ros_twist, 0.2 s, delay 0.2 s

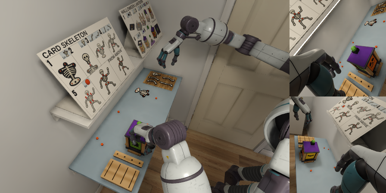R 727 88 423, -1 0 -100, 28 96 0, 45, tips 21 25 153, 30 90 155, 6 91 154. L 444 529 296, 1 18 -98, -100 -1 -1, 50, tips 21 -23 153, 34 -94 155, 9 -93 155. Base. Camera 161 769 958, 55 -48 -69, -63 -77 3

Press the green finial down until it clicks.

right_twist: {linear: {x: 0.000, y: 0.000, z: 0.000}, angular: {x: 0.00, y: 0.00, z: 0.00}}
right_gripper: {position: 0.045}
right_thumb: {thumb_x: 0.000, thumb_y: 0.000, thumb_z: 0.000}
right_index: {index_x: 0.000, index_y: 0.000, index_z: 0.000}
right_middle: {middle_x: 0.000, middle_y: 0.000, middle_z: 0.000}
left_twist: {linear: {x: 0.000, y: 0.000, z: 0.000}, angular: {x: 0.00, y: 0.00, z: 0.00}}
left_gripper: {position: 0.050}
left_thumb: {thumb_x: 0.000, thumb_y: 0.000, thumb_z: 0.000}
left_index: {index_x: 0.000, index_y: 0.000, index_z: 0.000}
left_middle: {middle_x: 0.000, middle_y: 0.000, middle_z: 0.000}
cmd_vel: {linear: {x: 0.000, y: 0.000}, angular: {z: 0.00}}
